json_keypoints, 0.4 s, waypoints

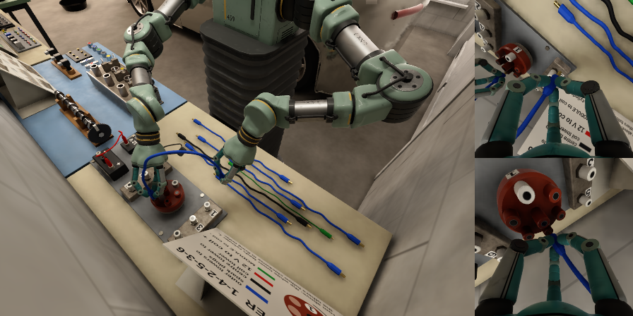R 656 151 949, 44 34 -83, 66 51 55, 10, tips 0 -8 144, 12 8 146, -13 9 146. L 485 277 966, 43 -18 -89, -81 35 -47, 11, tips 0 11 145, 13 -8 145, -12 -7 145. Base. Camera 733 536 1535, -46 -39 -80, -66 75 2
{"right": {"points": [604.1, 111.1, 1049.3, 646.6, 144.0, 941.0, 666.2, 158.9, 957.3], "thumb": [0.0, -8.0, 144.3], "index": [11.6, 8.1, 145.7], "middle": [-13.5, 9.0, 145.6]}, "left": {"points": [433.8, 298.8, 1072.3, 472.6, 282.2, 958.9, 497.6, 271.5, 973.2], "thumb": [0.0, 10.6, 145.2], "index": [12.7, -7.9, 145.0], "middle": [-12.4, -7.4, 145.2]}, "base": [0.0, 0.0, 0.000]}

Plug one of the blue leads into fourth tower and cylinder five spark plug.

{"right": {"points": [603.1, 111.5, 1036.6, 643.9, 143.0, 926.9, 666.6, 160.3, 945.6], "thumb": [0.0, 5.6, 136.4], "index": [-21.5, -3.8, 120.7], "middle": [17.6, -2.9, 123.6]}, "left": {"points": [434.0, 298.9, 1072.2, 472.5, 282.4, 958.7, 498.0, 271.5, 973.3], "thumb": [0.0, 1.6, 140.2], "index": [-19.2, -0.7, 124.0], "middle": [20.6, 2.6, 121.2]}, "base": [0.1, -0.2, 0.000]}
